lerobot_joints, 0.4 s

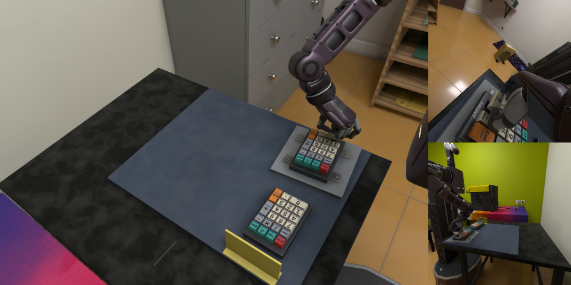R joints 70 57 -120 105 94 -74 -137, 258 -266 72, 0 1 -100, -100 -5 0, 20, tips 13 16 91, 14 61 91, 5 37 58, -8 35 51, -18 34 46. Torso joints 655. Base. Camera 152 353 665, 43 -54 -72, -82 -56 -6
{"j1.pos": 70.3, "j2.pos": 56.6, "j3.pos": -120.4, "j4.pos": 105.4, "j5.pos": 94.3, "j6.pos": -73.6, "j7.pos": -136.7, "grip.pos": 25, "thumb_x.pos": 13.4, "thumb_y.pos": 16.0, "thumb_z.pos": 90.9, "index_x.pos": 13.7, "index_y.pos": 61.2, "index_z.pos": 91.3, "middle_x.pos": 5.0, "middle_y.pos": 36.6, "middle_z.pos": 57.6, "ring_x.pos": -8.3, "ring_y.pos": 34.6, "ring_z.pos": 51.0, "little_x.pos": -17.9, "little_y.pos": 33.9, "little_z.pos": 46.4, "t1.pos": 655.3, "forward.pos": 0.0, "left.pos": 0.0, "turn_left.pos": 0.0}

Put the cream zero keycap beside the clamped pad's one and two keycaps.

{"j1.pos": 68.7, "j2.pos": 55.2, "j3.pos": -120.2, "j4.pos": 102.8, "j5.pos": 94.2, "j6.pos": -72.5, "j7.pos": -137.7, "grip.pos": 22, "thumb_x.pos": 13.2, "thumb_y.pos": 17.7, "thumb_z.pos": 89.5, "index_x.pos": 14.0, "index_y.pos": 58.7, "index_z.pos": 90.5, "middle_x.pos": 4.9, "middle_y.pos": 36.6, "middle_z.pos": 58.0, "ring_x.pos": -8.3, "ring_y.pos": 34.7, "ring_z.pos": 50.8, "little_x.pos": -17.2, "little_y.pos": 33.7, "little_z.pos": 46.6, "t1.pos": 655.3, "forward.pos": 0.0, "left.pos": 0.0, "turn_left.pos": 0.0}
